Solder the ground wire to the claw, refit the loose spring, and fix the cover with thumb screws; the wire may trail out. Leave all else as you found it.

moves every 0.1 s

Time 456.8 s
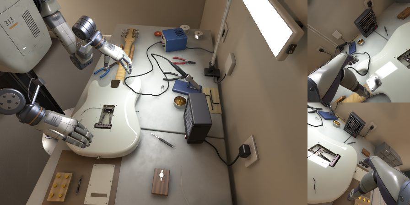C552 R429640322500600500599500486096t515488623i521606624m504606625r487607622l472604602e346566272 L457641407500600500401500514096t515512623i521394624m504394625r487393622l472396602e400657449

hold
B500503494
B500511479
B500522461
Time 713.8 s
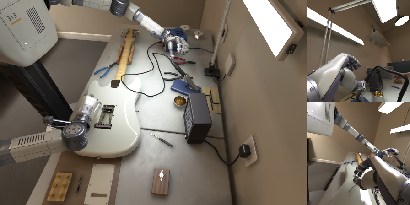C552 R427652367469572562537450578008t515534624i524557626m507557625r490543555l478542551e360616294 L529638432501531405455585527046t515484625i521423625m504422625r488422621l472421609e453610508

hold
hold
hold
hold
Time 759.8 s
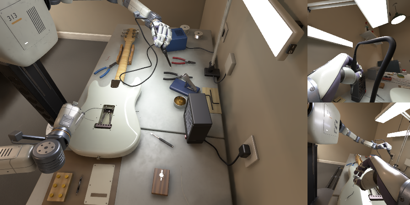C552 R419638345469572562537450578008t515533624i524557626m506557626r490543555l478542551e349605288 L504611416485542411448573543000t515452621i522448624m507451623r488441621l473450607e445599528

L475472460510517519500l502498500
L472485454510517520500r501509496e526464471
L471495451510517520500e527468463
L470499449511517520500e527473456
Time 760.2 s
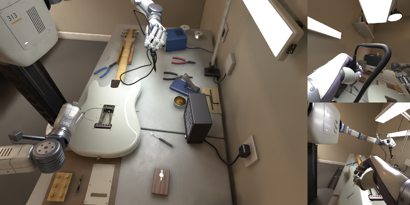C552 R419638345469572561537450578008t515533624i524557626m506557626r490543555l478542551e349605288 L492604400456546423444553563000t514451621i522449624m504451623r488441621l473448607e454585518

L471502449511517520500t509469481e524479453
L471507450511517520500e523485448
L472515452510517519500e520494444
L473526455510517519500e516504441
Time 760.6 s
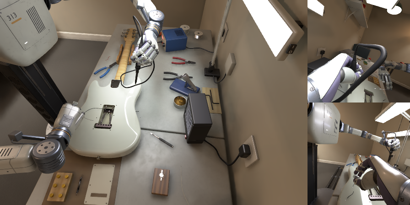C552 R419638345469572561537450578008t515533624i524557626m506557626r490543555l478542551e349605288 L480606383429541442450529581000t514451621i522449624m504451623r488441621l473448607e463579499

L474534457510516518500e512513440
L476538460509515517500e508517438
L479534466508512515500l502500500
L483528473506510512500t510470481
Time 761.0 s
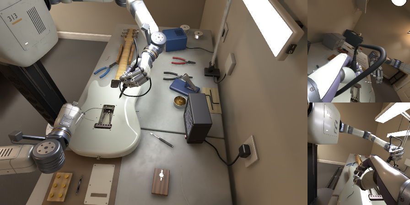C552 R419638345469572561537450578008t515533624i524557626m506557626r490543555l478542551e349605288 L470619368412528462463508593000t514451621i522449624m504451623r488441621l473448607e466584476

L488518483504506507500
L494509492502503503500
Ll502500500
hold
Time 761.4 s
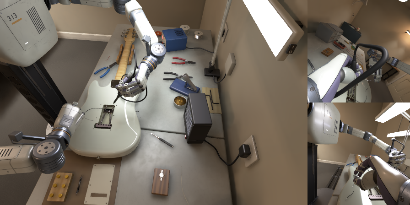C552 R419638345469572561537450578008t515533624i524557626m506557626r490543555l478542551e349605288 L467623364408524469468502595000t514451621i522449624m504451623r488441621l472448607e465588469

Li497525485r501510495
R500501501500499500500 L500501500
R502503507500495500500 L497507499
R504506515500489500500 L493513498l501500500
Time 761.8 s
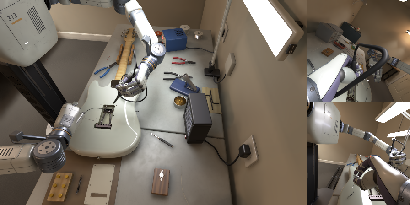C552 R419639346468572561536450579008t515533624i524557626m506557626r490543555l478542551e350606288 L467624364408524468468502595000t514451621i522449624m504451623r487441621l472449607e465588469

R506508522500485500500 L490518497
R507510524500483500500 L490518497
R507511521500485500500 L492514498l502500500
R507512516500488500500 L494511499
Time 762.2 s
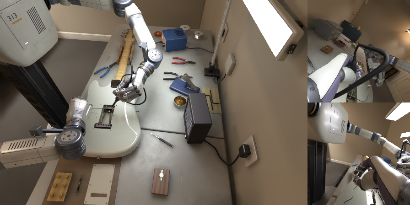C552 R421642353456572553520450584008t515533624i524557626m506557626r490543555l478542551e362612292 L463630363408524469468502595000t514451621i522449624m504451623r487441621l472449607e465592468

R507512511500491500500 L496509500i497526485
R507512509500493500500 L496508500
R506512508500494500500
R506511506500495500500 Li497526484l501500500
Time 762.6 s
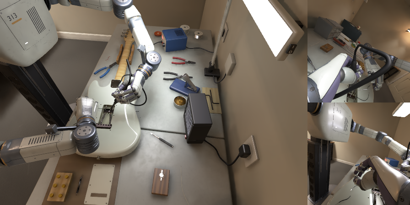C552 R424647357451572549511450586008t515533624i524557626m506557626r490543555l478542551e370616296 L462633363408524468468502595000t514451621i522450624m504452623r487441621l472449607e464593468

R504507504
R502503502 Lt511469481
L500500500
hold
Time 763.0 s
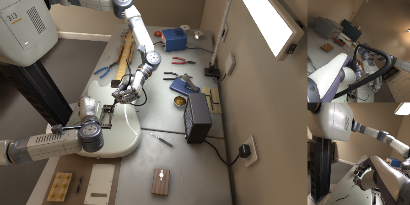C552 R425648358450572547509450586008t515533624i524557626m506557626r490543555l478542551e372617298 L462633363408524468468502595000t514451621i522450624m504452623r487441620l472449607e464593468

hold
L500500500500500501500
hold
R500500499 Lt511469480
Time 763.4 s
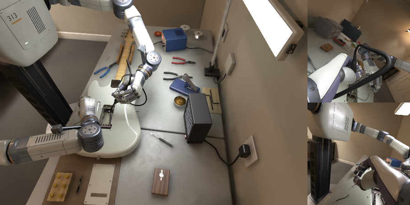C552 R425648358450572547509450586008t515533624i524557626m506557626r490543555l478542551e372617298 L462633363408523468468502595000t514452621i522450624m504452623r487441620l472449607e464593468

hold
Rt502511497m500494497
Li497526483l501500500
hold
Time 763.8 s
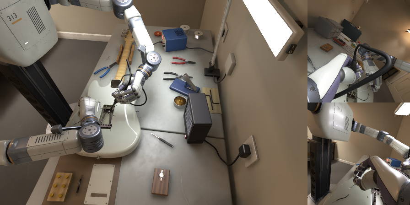C552 R425648358450572548509450586008t516533624i524557626m506556625r490543555l478542551e372617298 L462633363408523468468502595000t514451621i522450624m504452623r487441620l472449607e464593468

Lr501511495
L499501500
L499503499l502501500
L498505499
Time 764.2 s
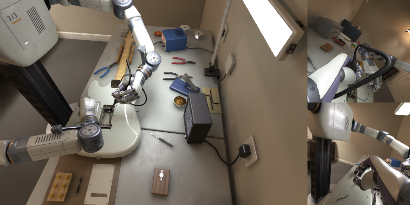C552 R425648358450572547509450586008t516533624i524557626m506556625r490543555l478542551e372617298 L461634363408523468468502595000t514451621i522450624m504452623r487441620l472450607e464594468

L498505499
L499505499
Ll501500500
L500503500
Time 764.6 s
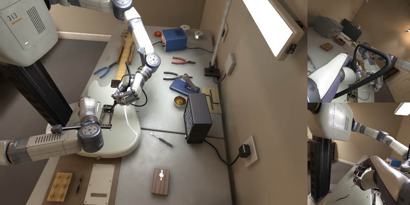C552 R425648358450572547509450586008t516533624i524557626m506556625r490543555l478542551e372617298 L461635363408523468468502595000t514451621i522450624m504452623r487441620l472450607e464595468

hold
Lt511468480
hold
hold
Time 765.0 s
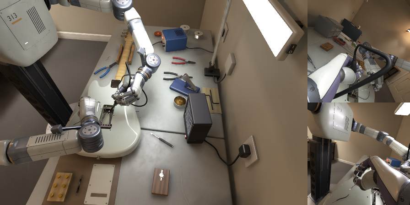C552 R425648358450572547509450586008t516533624i524557626m506556625r490543555l478542551e372617298 L461636363408523468468502595000t514451621i522450624m504452623r487441620l472450607e464595468

hold
hold
hold
Lr502511494
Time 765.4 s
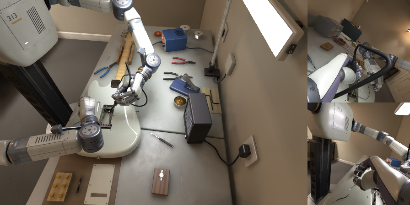C552 R425648358450572547509450586008t516533624i524557626m506556625r490543555l478542551e372617298 L461636363408523468468502595000t514451621i522450624m504452623r487441620l472450607e464595468

hold
hold
Lr501510495
Lt512468479
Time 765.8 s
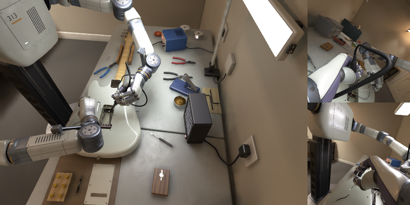C552 R425648358450572547509450586008t516533624i524557626m506556625r490543555l478542551e372617298 L461636363408523468468502595000t514451621i522450624m504452623r487441620l472450607e464595468

hold
hold
hold
Ll502500500
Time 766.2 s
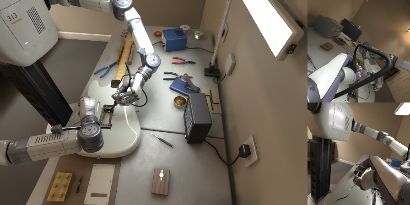C552 R425648358450572547509450586008t516533624i524557626m506556625r490543555l478542551e372617298 L461636363408523468468502595000t514451621i522450624m504452623r487441620l472450607e464595468

hold
hold
hold
hold
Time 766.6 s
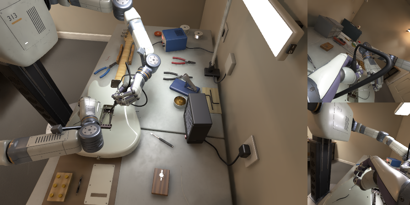C552 R425648358450572547509450586008t516533624i524557626m506556625r490543555l478542551e372617298 L461636363408523468468502595000t514451621i522450624m504452623r487441620l472450607e464595468

hold
hold
hold
Lr502510495
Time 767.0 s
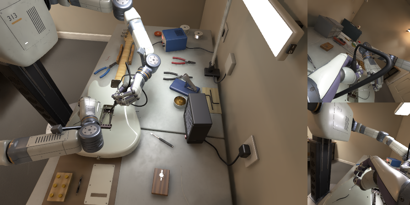C552 R425648358450572547509450586008t516533624i524557626m506556625r490543555l478542551e372617298 L461636363408523468468502595000t514451621i522450624m504452623r487441620l472450607e464595468

hold
hold
hold
Rt500511497
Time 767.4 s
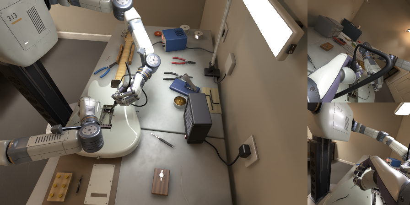C552 R425648358450572547509450586008t516533624i524557626m506556625r490543555l478542551e372617298 L461636363408523468468502595000t514451621i522450624m504452623r488441620l472450608e464595468

hold
hold
hold
hold
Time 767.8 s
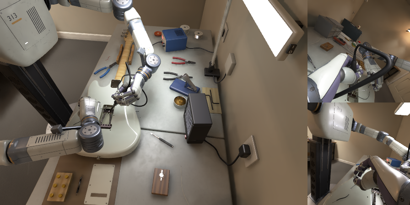C552 R425648358450572547509450586009t515533624i524556626m506556625r490543555l478542551e372617298 L461636363408523468468502595000t514451621i522450624m504452623r488441620l472450608e464595468

hold
hold
hold
hold
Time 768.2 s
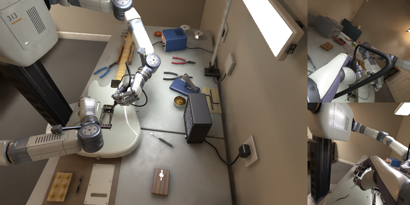C552 R425648358450572547509450586009t515533624i524556626m506556625r490543555l478542551e372617298 L461636363408523468468502595000t514451621i522450624m504452623r488441620l472450608e464595468

hold
hold
hold
hold
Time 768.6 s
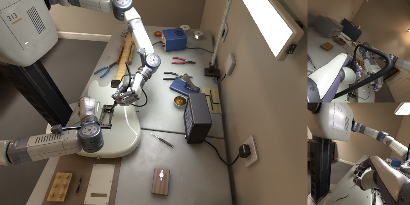C552 R425648358450572547509450586009t515533624i524556626m506556625r490543555l478542551e372617298 L461636363408523468468502595000t514451621i522450624m504452623r488441620l472450608e464595468

hold
hold
hold
Li498525484
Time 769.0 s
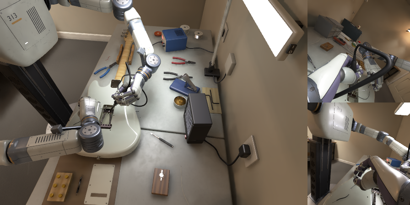C552 R425648358450572547509450586009t515533624i524556626m506556625r490543555l478542551e372617298 L461636363408523468468502595000t514451621i522450624m504452623r488441620l472450608e464595468

hold
Lr501509495
hold
hold
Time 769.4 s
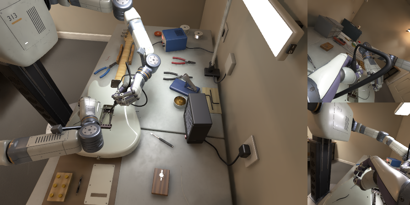C552 R425648358450572547509450586009t515533624i524556626m506556625r490543555l478542551e372617298 L461636363408523468468502595000t514451621i521450624m504452623r488441620l472450608e464595468

hold
hold
hold
hold
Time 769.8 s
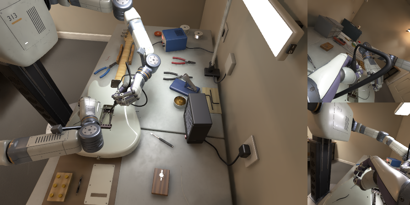C552 R425648358450572547509450586009t515533624i524556626m506556625r490543555l478542551e372617298 L461636363408523468468502595000t514451621i521450624m504452623r488440620l472450608e464595468

hold
Lr500509496
hold
Lr501509496
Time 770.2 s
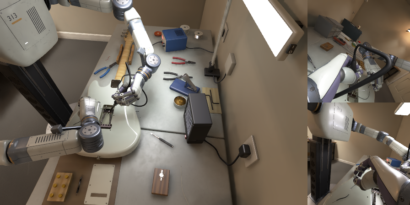C552 R425648358450572547509450586009t515533624i524556626m506556625r490543555l478542551e372617298 L461636363408523468468502595000t514451621i521450624m504452623r487441620l472450608e464595468

hold
hold
hold
hold
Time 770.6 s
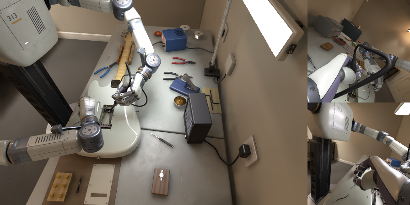C552 R425648358450572547509450586009t515533624i524556626m506556625r490543555l478542551e372617298 L461636363408523468468502595000t514451621i521450624m504452623r488441620l472450608e464595468

hold
hold
hold
hold
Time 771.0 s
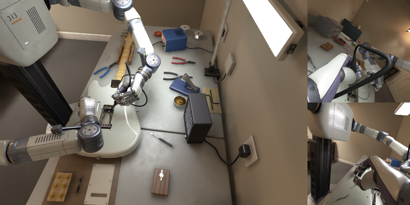C552 R425648358450572547509450586009t515533624i524556626m506556625r490543555l478542551e372617298 L461636363408523468468502595000t514451621i521450624m504452623r488441620l472450608e464595468

hold
Rt502511497m499495498
hold
hold
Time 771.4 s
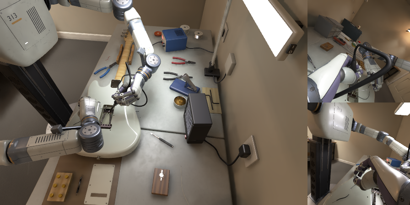C552 R425648358450572547509450586009t516533624i524556626m506556625r490543555l478542551e372617298 L461636363408523468468502595000t514451621i521450624m504452623r488441620l472450608e464595468

hold
hold
hold
hold
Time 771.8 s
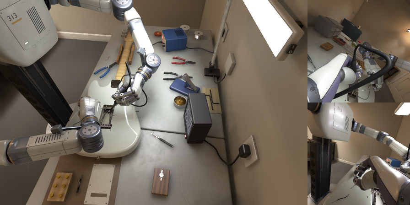C552 R425648358450572547509450586009t516533624i524556626m505556625r490543555l478542551e372617298 L461636363408523468468502595000t514451621i521450624m504452623r488441620l472450608e464595468

Lr501508496
Ll502501500
hold
Li498525485
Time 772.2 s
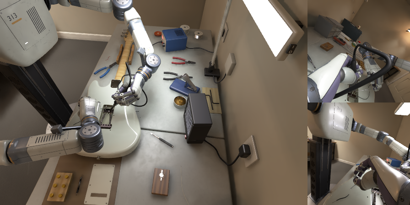C552 R425648358450572547509450586009t516533624i524556626m505556625r490543555l478542551e372617298 L461636363408523468468502595000t514451621i521450624m504452623r488440620l472450608e464595468

hold
Ll502501500
Lt513468479i498526484
hold
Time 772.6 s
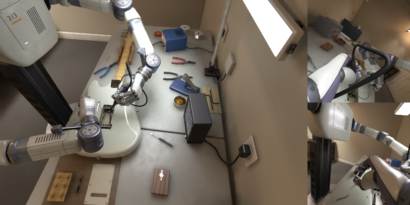C552 R425648358450572547509450586009t516533624i524556626m505556625r490543555l478542551e372617298 L461636363408523468468502595000t514451621i521450624m504452623r488440620l472451608e464595468

Ll502501500
hold
hold
Ll502502499
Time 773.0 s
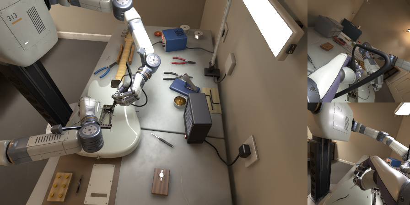C552 R425648358450572547509450586009t516533624i524556626m505556625r490543555l478542551e372617298 L461636363408523468468502595000t514451621i521450624m504451623r488440620l472451608e464595468

hold
hold
Ll502501500
Rt500511497i499494497m500496498
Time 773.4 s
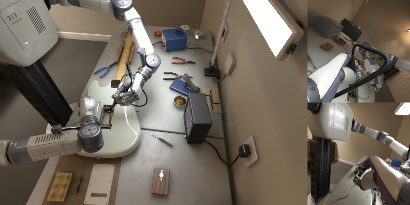C552 R425648358450572547509450586009t516533624i524556626m505556625r490543555l478542551e372617298 L461636363408523468468502595000t514451621i521450624m504452623r488441619l472452608e464595468

hold
hold
hold
hold
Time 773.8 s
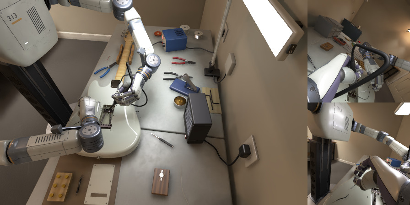C552 R425648358450572547509450586009t515533624i524556625m506557625r490543555l478542551e372617298 L461636363408523468468502595000t514451621i521450624m504452623r488441619l472452608e464595468

hold
hold
hold
hold
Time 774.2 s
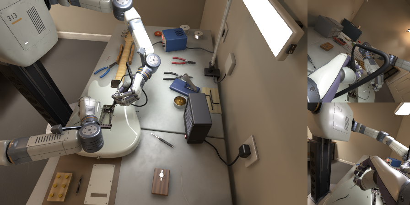C552 R425648358450572547509450586009t515533624i524556625m506557625r490543555l478542551e372617298 L461636363408523468468502595000t514451621i521450624m504452623r488441619l472452608e464595468

Lr501507497l502501499
hold
hold
hold
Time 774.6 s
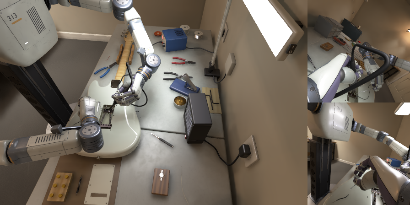C552 R425648358450572547509450586009t515533624i524556625m506557625r490543555l478542551e372617298 L461636363408523468468502595000t514451621i521450624m504452623r488441619l472453608e464595468

hold
Rt502511497m500495497
hold
hold
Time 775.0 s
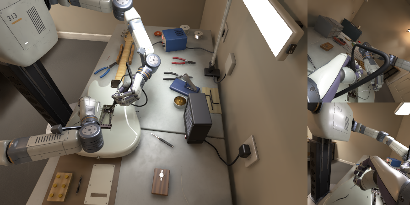C552 R425648358450572547509450586009t515533624i524556625m506556625r490543555l478542551e372617298 L461636363408523468468502595000t514451621i521450624m504452623r488441619l472453608e464595468

hold
hold
hold
hold
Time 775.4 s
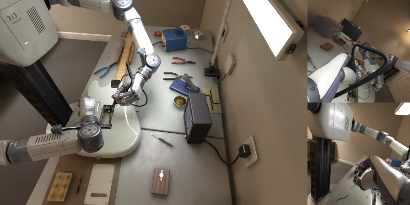C552 R425648358450572547509450586009t515533624i524556625m506556625r490543555l478542551e372617298 L461636363408523468468502595000t514451621i521450624m504452623r488441619l472453608e464595468

hold
Lr500507497
hold
hold
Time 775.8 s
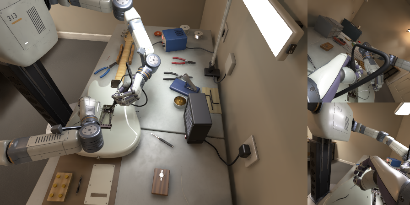C552 R425648358450572547509450586009t515533624i524556625m506556625r490543555l478542551e372617298 L461636363408523468468502595000t514451621i521450624m504452623r487441619l472453608e464595468

hold
hold
hold
hold
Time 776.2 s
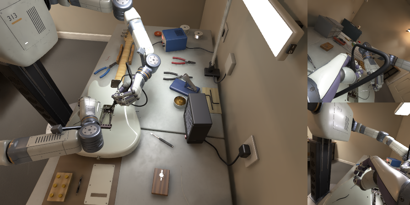C552 R425648358450572547509450586009t515533624i524556625m506556625r490543555l478542551e372617298 L461636363408523468468502595000t514451621i521450624m504452623r487441619l472453608e464595468

hold
hold
hold
hold
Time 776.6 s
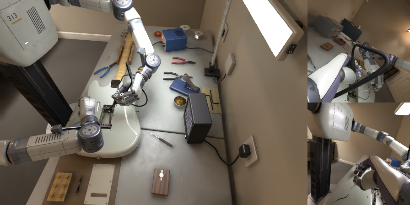C552 R425648358450572547509450586009t515533624i524556625m506556625r490543555l478542551e372617298 L461636363408523468468502595000t514451621i521450624m504452623r487441619l472453608e464595468

hold
hold
hold
hold
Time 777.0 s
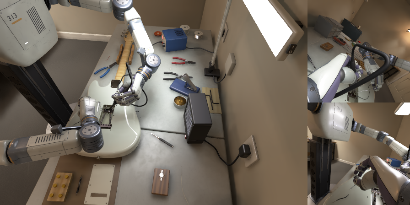C552 R425648358450572547509450586009t515533624i524556625m506556625r490543555l478542551e372617298 L461636363408523468468502595000t514451621i521450624m504452623r487441619l472453608e464595468

Lt512468479
Rt502512497i498495499
hold
hold
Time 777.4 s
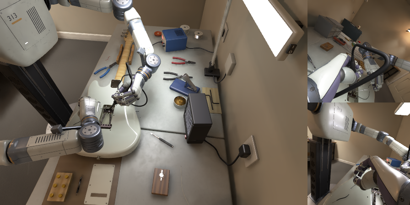C552 R425648358450572547509450586009t516533624i524557626m506557625r490543555l478542551e372617298 L461636363408523468468502595000t514451621i521450624m504451623r487441619l472453608e464595468

hold
Ri499493497m500495498
hold
hold
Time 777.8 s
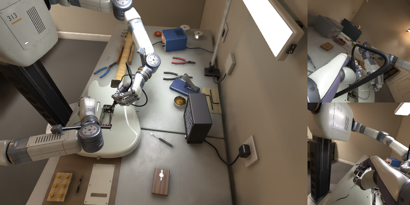C552 R425648358450572547509450586008t516533624i524557626m506557625r490543555l478542551e372617298 L461636363408523468468502595000t514451621i521450624m504451623r487441619l472453608e464595468

hold
hold
hold
hold
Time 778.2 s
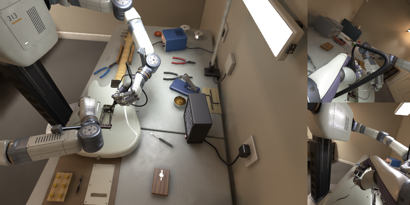C552 R425648358450572547509450586009t516533624i524557625m506557625r490543555l478542551e372617298 L461636363408523468468502595000t514451621i521450624m504451623r487441619l472453608e464595468

hold
hold
hold
hold
